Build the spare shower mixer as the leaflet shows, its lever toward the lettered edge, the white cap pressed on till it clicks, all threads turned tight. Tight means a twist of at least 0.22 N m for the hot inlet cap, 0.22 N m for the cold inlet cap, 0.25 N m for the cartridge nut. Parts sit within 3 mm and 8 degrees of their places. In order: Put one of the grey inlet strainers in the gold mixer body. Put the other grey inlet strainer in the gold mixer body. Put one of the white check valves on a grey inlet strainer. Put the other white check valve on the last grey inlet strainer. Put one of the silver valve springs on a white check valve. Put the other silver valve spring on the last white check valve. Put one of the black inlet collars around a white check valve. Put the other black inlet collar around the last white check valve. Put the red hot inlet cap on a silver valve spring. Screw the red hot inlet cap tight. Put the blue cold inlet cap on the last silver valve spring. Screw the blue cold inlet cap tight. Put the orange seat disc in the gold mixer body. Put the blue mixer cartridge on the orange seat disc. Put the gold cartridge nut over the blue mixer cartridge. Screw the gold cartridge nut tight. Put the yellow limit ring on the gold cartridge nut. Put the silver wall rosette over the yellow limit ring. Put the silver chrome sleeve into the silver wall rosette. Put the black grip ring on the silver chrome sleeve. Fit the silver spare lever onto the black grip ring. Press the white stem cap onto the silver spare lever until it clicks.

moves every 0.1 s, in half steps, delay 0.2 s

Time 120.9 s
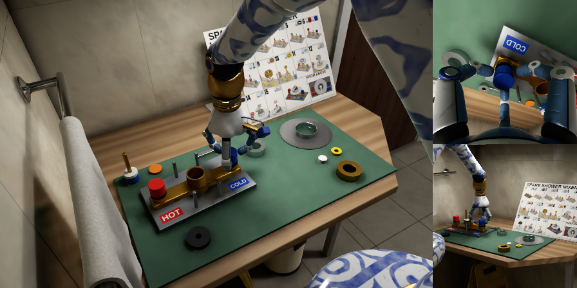C540 R500626387500600500411500454043t500471632i526515632m475514632e533512333

R502498501501392498500t500503500i498499500m502499500
R500500500500404500500t500506500i496498500m504498500
R500500500500424500500
R500498500500456500500t500504500i496498500m504498500
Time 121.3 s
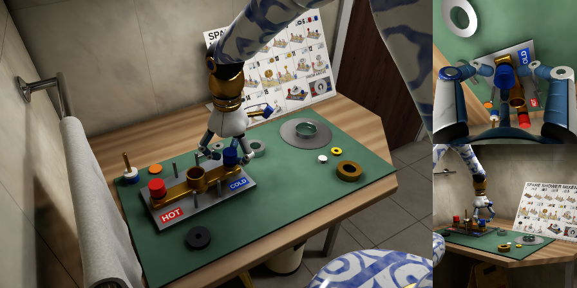C540 R500626387501600500475501403042t500471632i526515632m475514632e539512336

Rt500498500i496498500m504498500
R500500500i496498500m504498500
Rt500499499i499500500m501500500
R500500500500504500500t500504499i496498498m503498498
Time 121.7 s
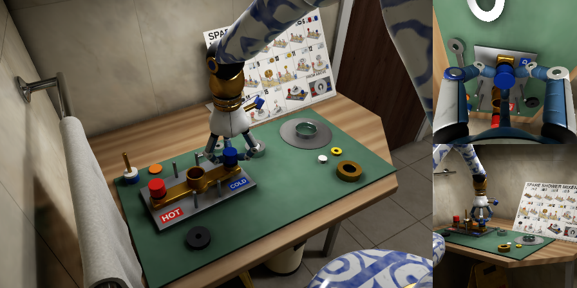C540 R500626387500600500511500401033t500475633i521512632m479512632e542513338

R500500500500526500500t500507497i493496495m507496495
R500500500500556500500t500508496i490494493m510494493
R500500500500584500500
R500500500499602502500m509494495
